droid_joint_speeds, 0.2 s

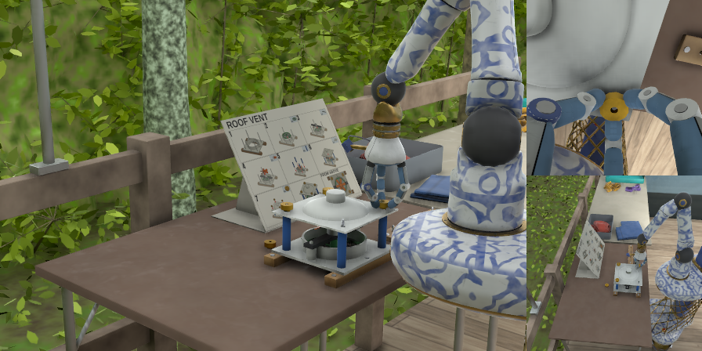R joints -90 -19 -124 142 -31 31 125, 282 -175 138, 0 0 -100, -67 -74 0, 22, tips 0 -19 147, 16 9 146, -17 9 146. Torso joints 579. Base. Camera 44 1471 665, 29 -92 -27, -95 -30 0

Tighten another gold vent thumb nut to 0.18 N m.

[-0.37, 0.15, -0.43, 0.00, 0.36, -0.10, 1.50, 0.95, 0.000, 0.000, 0.000, 0.000, 0.000, 0.000, 0.000, 0.000, 0.000, 0.000, 0.000, 0.000, 0.00]
